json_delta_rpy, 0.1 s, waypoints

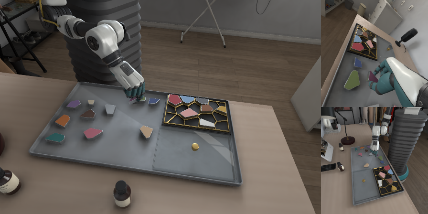R 423 -281 69, 0 0 -100, 100 8 0, 9, tips 15 31 124, 15 65 125, 7 45 63, -10 43 56, -22 42 51. Base. Camera 787 -681 544, -38 61 -70, 82 57 5

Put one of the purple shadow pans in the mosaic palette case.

{"arm": {"position": {"x": 74.1, "y": 20.6, "z": -0.3}, "rotation": {"roll": -0.2, "pitch": -0.2, "yaw": 2.2}, "grip": 0.00, "thumb": {"thumb_x": 1.0, "thumb_y": 11.0, "thumb_z": -3.0}, "index": {"index_x": 1.5, "index_y": -10.9, "index_z": -2.9}, "ring": {"ring_x": -0.8, "ring_y": -0.2, "ring_z": 0.1}, "little": {"little_x": 0.4, "little_y": 0.0, "little_z": 0.0}}, "base": {"forward": -0.1, "left": 0.0, "turn_left": 0.0}}
